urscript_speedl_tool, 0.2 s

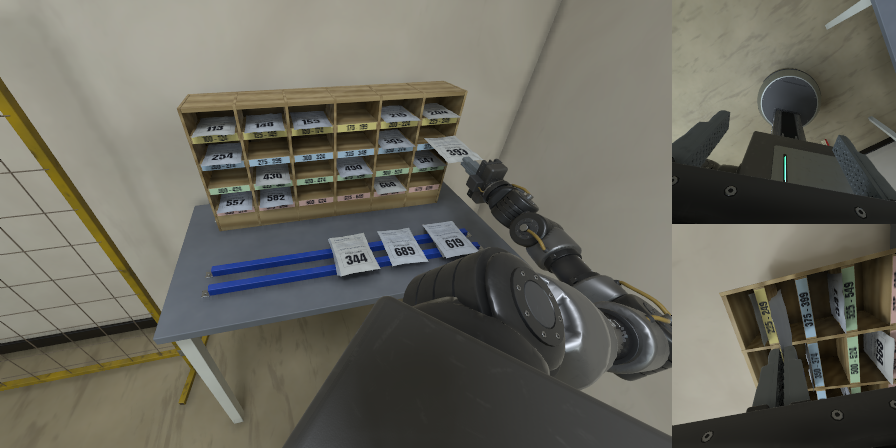R 378 363 733, -21 -11 97, -2 99 11, 3. L -274 112 -47, 0 100 0, 55 0 83, 110. Base. Head -57 39. Camera 1401, 0 63 78, 100 0 0

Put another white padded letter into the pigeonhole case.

speedl(in_tool([0.002, -0.003, 0.175, -0.21, 0.00, 0.01]), a=5) # right
rq_move(254) # right
speedl(in_tool([0.000, 0.000, 0.000, 0.00, 0.00, 0.00]), a=5) # left
rq_move(0) # left
set_base([0.000, 0.000, 0.00])
set_head([0.00, 0.00])
